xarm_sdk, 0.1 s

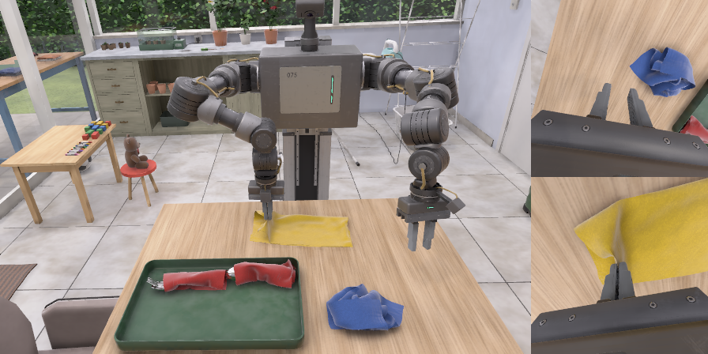R 443 -145 60, 0 0 -100, 5 100 0, 2. L 717 240 163, 18 0 -98, 25 -97 5, 28. Base. Camera 1459 -66 756, -88 -7 -48, -6 100 -4
right.set_servo_cartesian([442.8, -145.3, 59.9, 179.8, 0.0, 177.2])
right.set_gripper_position(16)
left.set_servo_cartesian([717.2, 240.0, 163.1, 177.2, -9.8, 15.2])
left.set_gripper_position(218)
base.move(0.0, 0.0, 0.0)

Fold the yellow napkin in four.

right.set_servo_cartesian([443.1, -141.5, 61.8, 179.7, 0.0, 177.2])
right.set_gripper_position(23)
left.set_servo_cartesian([717.2, 240.0, 162.9, 177.2, -9.8, 15.2])
